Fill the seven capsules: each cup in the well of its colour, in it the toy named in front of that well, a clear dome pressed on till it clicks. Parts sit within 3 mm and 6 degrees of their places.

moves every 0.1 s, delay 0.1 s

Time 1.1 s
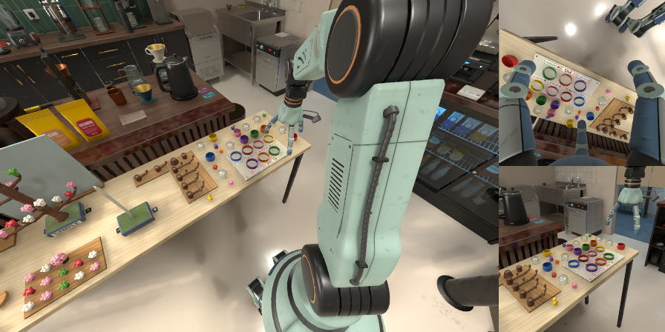C551 R535618382499600500415499447142t500418647i571541647m429541647e536516305

hold
B502498500
B508494500
B515487500
B523481500
B529476500
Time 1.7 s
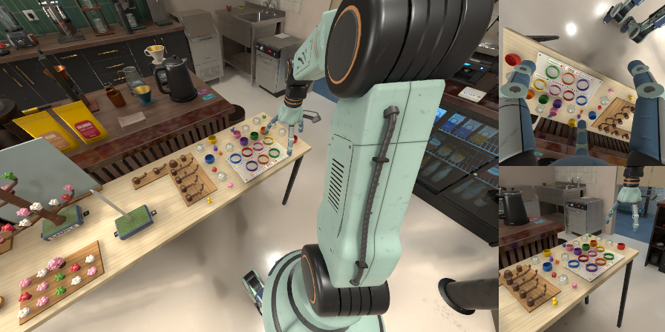C551 R535617383499600500415499447142t500418647i571541647m429541647e536516304

B535472500
B539468500
B541466500
B542465500
B541466500
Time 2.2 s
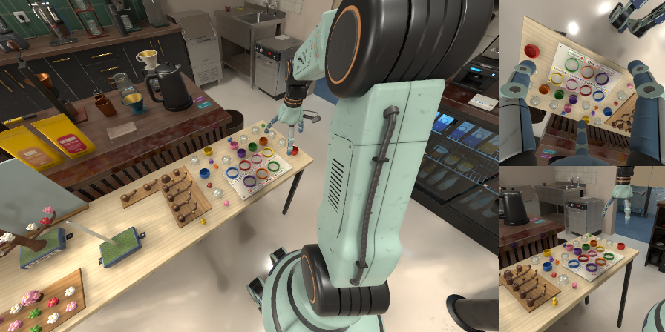C551 R535618382499600500415499447142t500418647i571541647m429541647e535516302

B540467500
B537469500
B533473500
B526478500
B519484500
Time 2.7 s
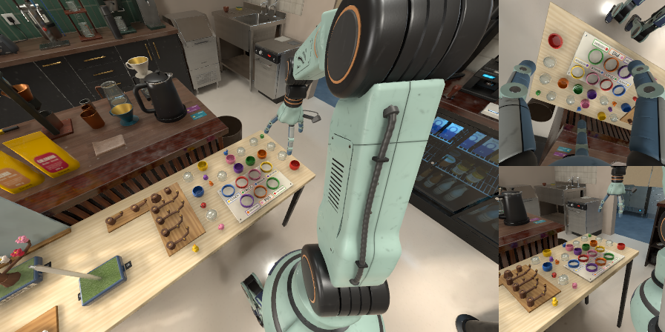C551 R535618382499600500415499447142t500418647i571541647m429541647e535516302

B512490500
hold
hold
hold
hold
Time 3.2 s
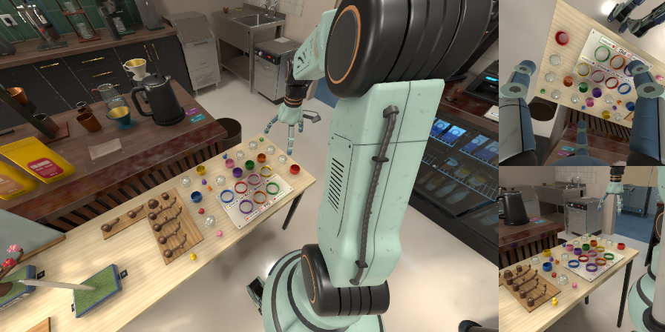C551 R535617383499600500415499447142t500418647i571541647m429541647e536516305

hold
hold
hold
hold
R500509500t500512500i490494500m510494500
R500518500
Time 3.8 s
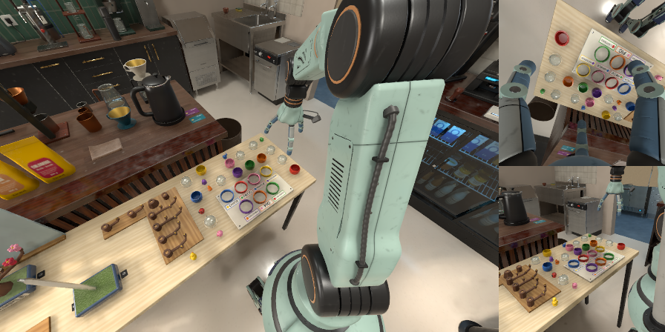C551 R535618382499600500415499447142t500418647i571541647m429541647e536516305

R500527500t500511499i491495499m509495499
R500534500t500507499i491495499m509495499
R500542500t500506500i490495500m510495500
R501544500t500505500i490494500m510494500
R509537503500504500500t500506500i489494500m511494500
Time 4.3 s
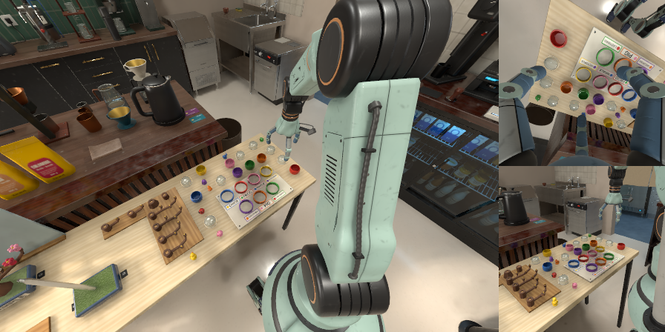C551 R535634383499600500415499447112t500434646i555532646m445532647e535520312

R519526507500508500500t500507500i490494500m510494500
R530514511501512500500t500508500i491495500m509495500
R537507513501516500500t500508500i496497500m504497500
R537512513501517500500t500508500i497498500m503498500
R532522511500517499500t500509500i498499500m502499500
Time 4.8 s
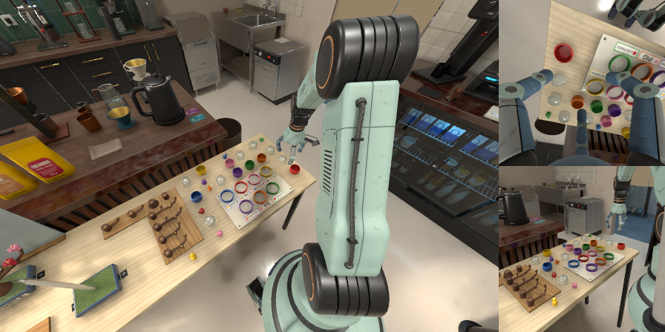C551 R547646387499600500407499462085t500445647i542524647m458524647e540526322

R522532508500517499500t500500501i494497499m506497499
R513536505500516499500t500508499i485492497m515492497
R506533502501513499500t500505500i495497500m505497500
R502526501501510500500t500503500i504502501m496502501
R500514500500506500500
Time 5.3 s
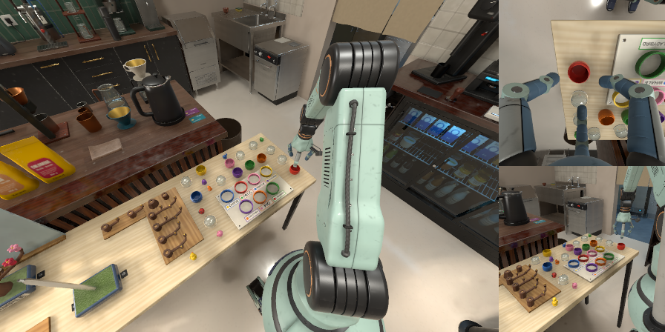C551 R558662390500600500400500491062t500455646i531518645m469518645e546537332

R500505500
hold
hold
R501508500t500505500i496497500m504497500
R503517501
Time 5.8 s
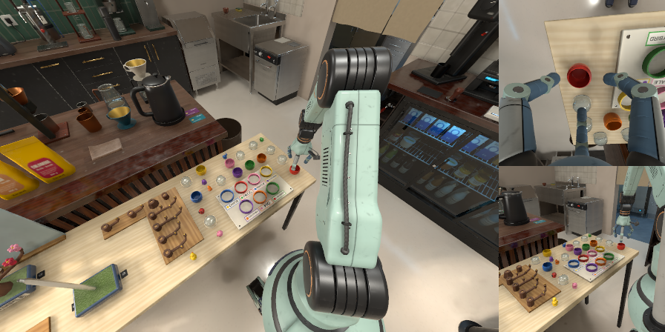C551 R558666391500600500400500496074t500454647i539523647m461523647e546539334

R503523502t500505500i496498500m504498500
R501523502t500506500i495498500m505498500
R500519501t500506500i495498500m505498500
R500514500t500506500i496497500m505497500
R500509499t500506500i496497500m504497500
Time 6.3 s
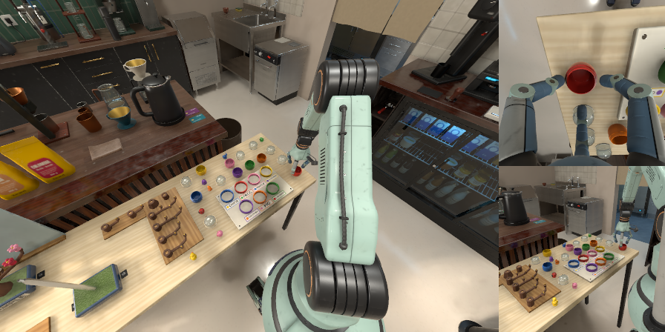C551 R559677391500600500400500496060t500463647i533519647m467519647e547546339

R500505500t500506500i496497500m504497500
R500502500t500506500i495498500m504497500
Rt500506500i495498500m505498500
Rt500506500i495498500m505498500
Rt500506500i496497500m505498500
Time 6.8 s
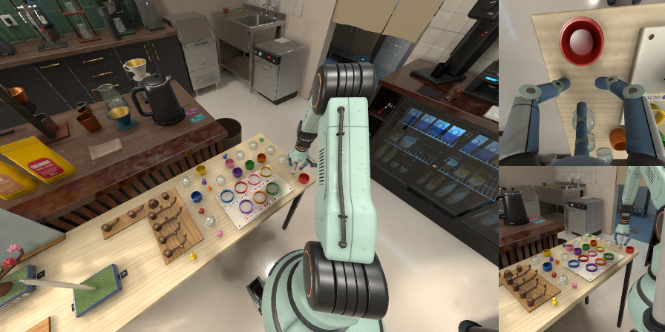C551 R559679391500600500400500496044t500472647i527516647m473515647e548547340

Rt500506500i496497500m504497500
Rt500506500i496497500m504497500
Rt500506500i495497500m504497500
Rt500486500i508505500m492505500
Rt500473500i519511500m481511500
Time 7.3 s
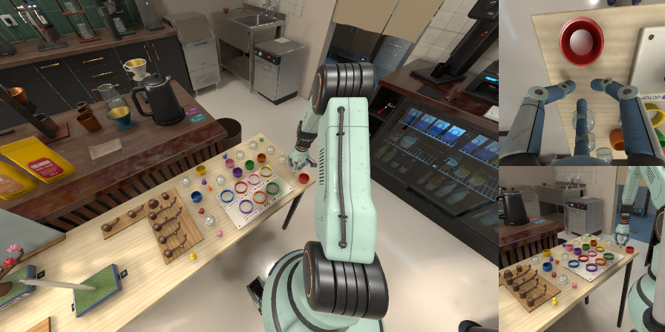C551 R559679391500600500400500496028t500481647i521512647m480512647e548547340

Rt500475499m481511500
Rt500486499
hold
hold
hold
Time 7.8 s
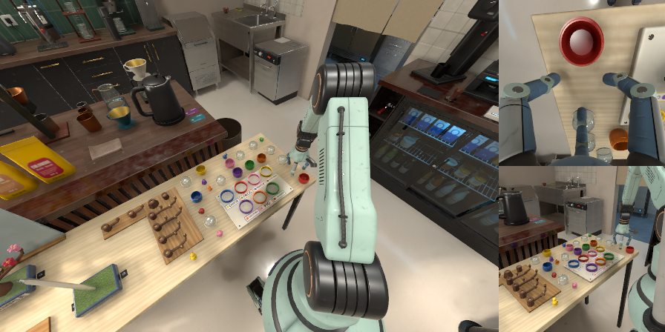C551 R559679391500600500400500496075t500454647i539522647m461523647e548547340

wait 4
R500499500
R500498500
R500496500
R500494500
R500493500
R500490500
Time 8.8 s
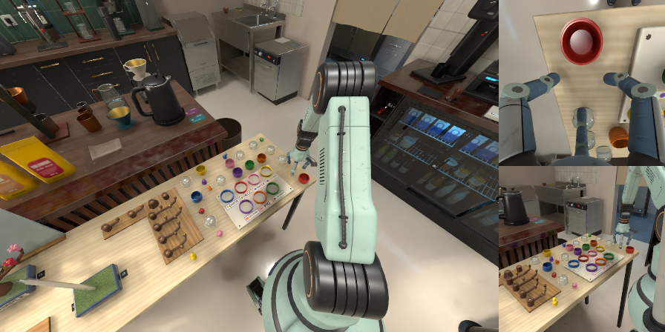C551 R559678391500600500400500496075t500454647i539523647m460523647e548546339

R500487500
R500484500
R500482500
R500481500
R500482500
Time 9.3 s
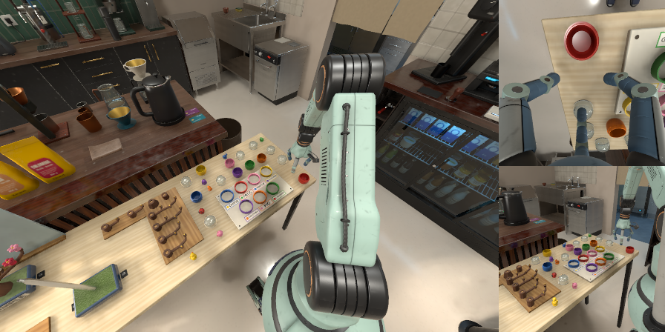C551 R559670391500600500400500496075t500454647i539523647m460523647e547541336

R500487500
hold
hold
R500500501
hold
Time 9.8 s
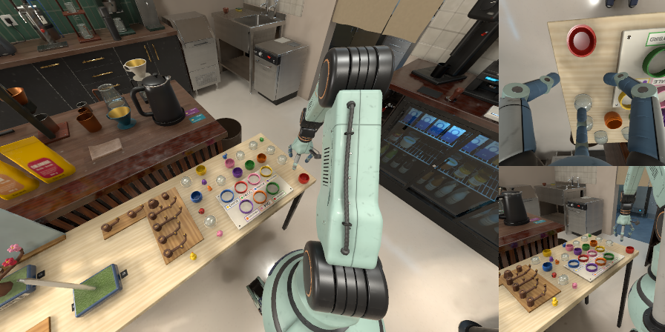C551 R559665391500600500400500496075t500454647i539523647m460523647e547538333

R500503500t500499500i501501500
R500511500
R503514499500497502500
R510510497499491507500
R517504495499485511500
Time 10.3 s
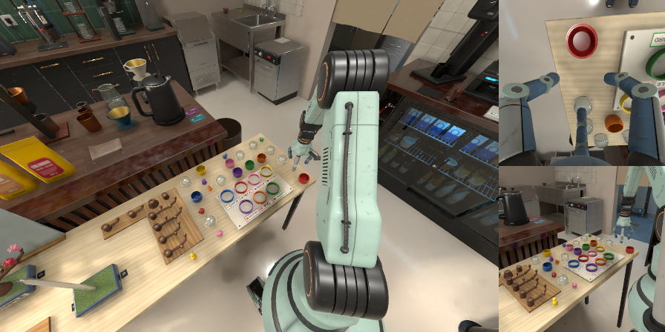C551 R560669391498600499400498493076t500453647i540523647m460523647e549541336

R520502494498482514500
R521501494496481514500
R520501494495481514500
R520502495494481513500
R520503495493481513500
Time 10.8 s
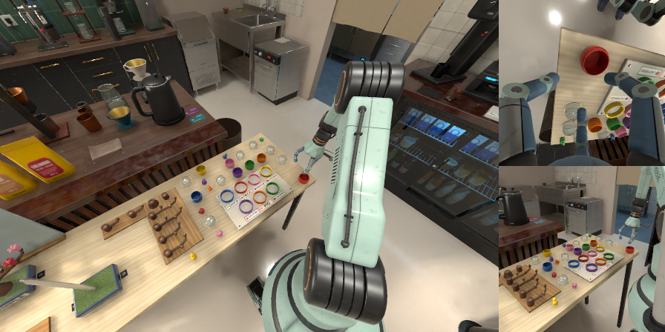C551 R569669388476597491410475464077t500453647i540523647m460523647e560547338

R518507495492481512500
R514512497492481511500
R509512498493485509500
R504507499496493505500
R501502499499498501500
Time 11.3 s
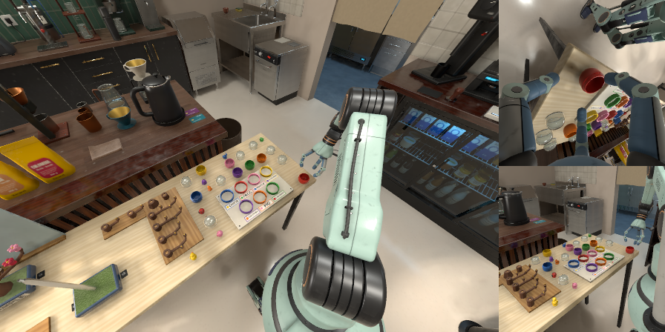C551 R576673385463587468434451443077t500453647i540523647m460523647e570564344

hold
hold
Rt500514501
Rt500507504
Rt500516499
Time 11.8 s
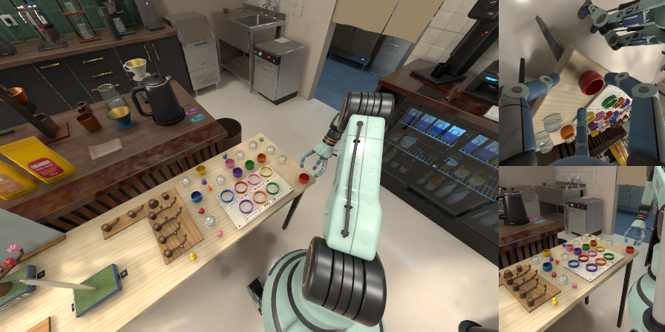C551 R577674385463587466436450442075t500456647i540523647m460523647e571565345

Rt500524492
Rt500524492
Rt500522489
Rt500519489
Rt500517489
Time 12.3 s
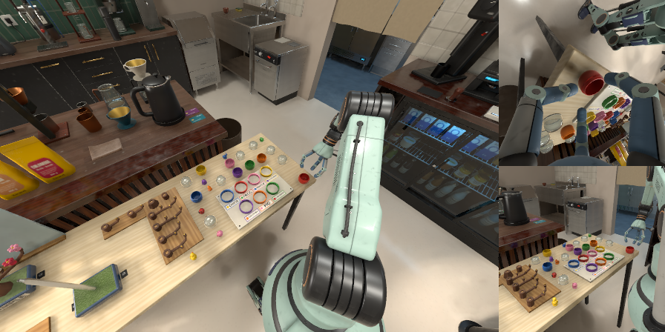C551 R577674385463587467436450442054t500487640i540523647m460523647e571565345

Rt500514491
Rt500512492
Rt500512492
Rt500511492
R499501500t500507492
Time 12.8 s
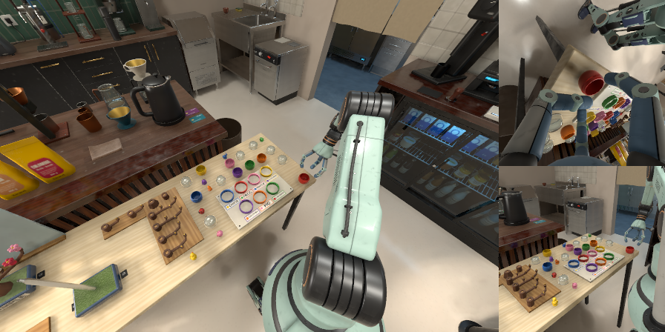C551 R577674385463587467436450442053t500511625i540523647m460523647e571565345

R496509497t500507493
R493517493t500507493
R492519493t500506493
R493517494t500505494
R494513495t500503496
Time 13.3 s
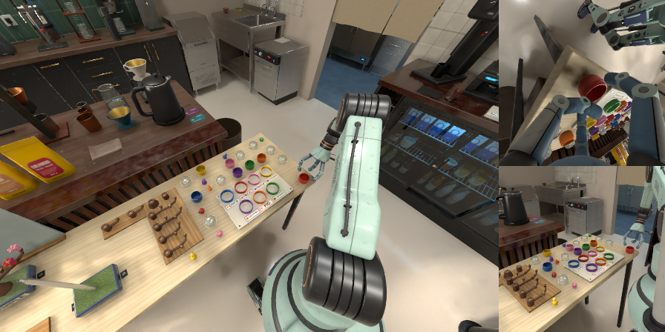C551 R574680383463587466436450442061t500523614i540523647m460523647e570567346

R496509496t500502497
R497506497
R498504498t500500498
Rt500500498
R500501500t500500498
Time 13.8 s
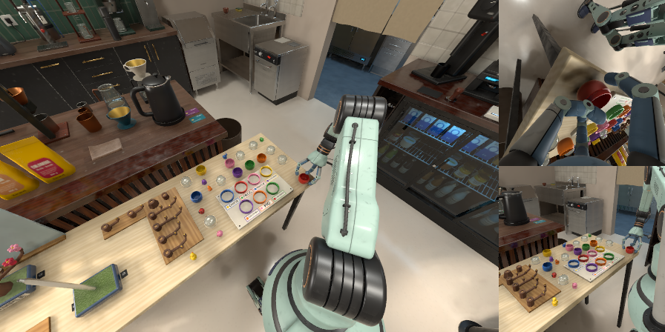C551 R572684381463587466436450442063t500526609i540523647m460523647e570568346

Rt500501498
Rt500501497
Rt500501497i494496500m506497500
Rt500501497i497498501m503498501
Rt500501497m503498501
Ri497498501m503498501
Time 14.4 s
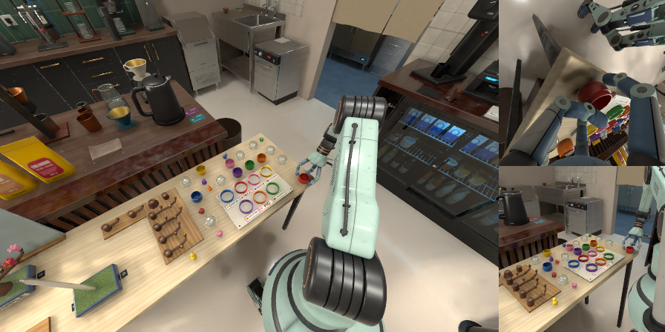C551 R572685381463587467436450442059t500528604i537521647m463521647e570568347

Rt500500499i497498501m503498501
Ri497498501m503498501
Rt500500501i497498501m503498501
Ri497498501m503498501
Rm503499501
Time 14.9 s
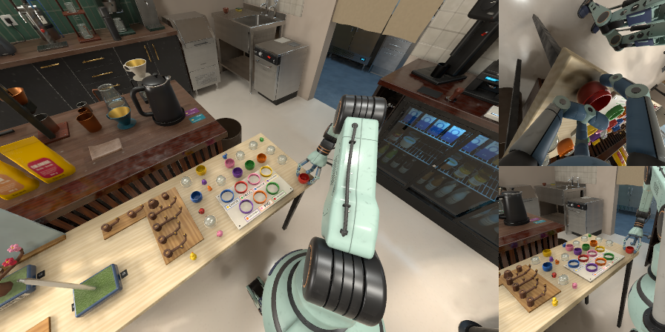C551 R572685381463587467436450442054t500528602i534519649m466519649e570568347

Ri497499501m503499501
Rt500500499m504499501
Ri496500501m504500501
Ri496500501
R500499500t500500501m504500501
R500490500i496499501
R500482500500500499500
R499485500498501494500
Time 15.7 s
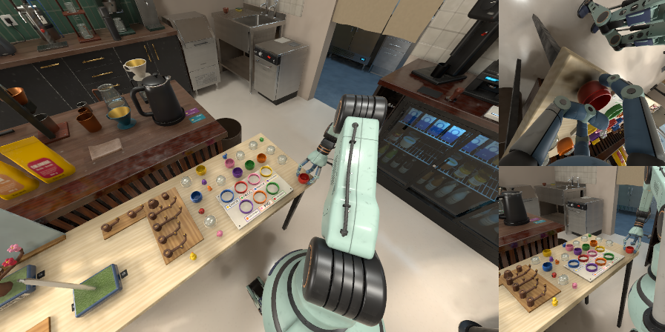C551 R572683381463587466436450442054t500528603i533520651m467519652e569567346

R499493500495502490500
R499498501494502489500
R500499501495502488500
R499499501496502487500
R499498500496502487500
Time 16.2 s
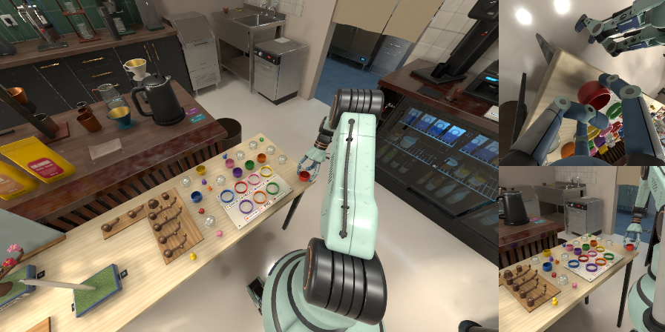C551 R572679381476589461426457448054t500528603i533519652m467519652e564564346

R499498500496502487500
R499499500497502488500
R498499501498502488500
R498498500498502487500
R498498500499502487500
